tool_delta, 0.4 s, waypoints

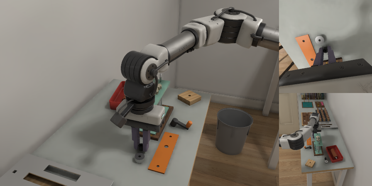R -4 431 481, 0 100 0, -93 0 37, 15. Base. Camera 451, -1 49 87, 100 2 0

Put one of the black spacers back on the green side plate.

R473504387500500500485 B500500500
